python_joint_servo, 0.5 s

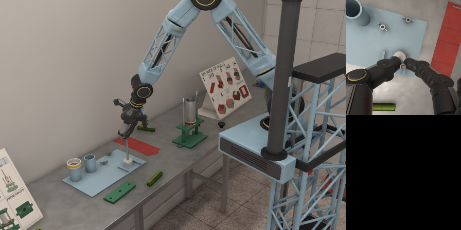R joints -44 32 -7 119 -31 10 134, 604 379 941, 37 10 -92, 40 -92 6, 2, tips 0 -15 175, 30 114 165, 0 10 177, -30 114 165. Torso joints 535. Base. Camera -696 1162 1729, 70 -57 -42, -64 -77 -1
arm.servo_j([-0.767, 0.557, -0.116, 2.073, -0.537, 0.177, 2.342])
arm.gripper.move(0.002)
arm.move_thumb(0.000, -0.015, 0.175)
arm.move_index(0.030, 0.114, 0.165)
arm.move_middle(0.000, 0.010, 0.177)
arm.move_ring(-0.030, 0.114, 0.165)
torso.move(0.535)
base.move(0.000, 0.000, 0.000)

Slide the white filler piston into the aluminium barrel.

arm.servo_j([-0.709, 0.466, -0.066, 2.091, -0.503, 0.251, 2.289])
arm.gripper.move(0.000)
arm.move_thumb(0.000, -0.005, 0.171)
arm.move_index(0.030, 0.099, 0.175)
arm.move_middle(0.000, -0.005, 0.170)
arm.move_ring(-0.030, 0.099, 0.175)
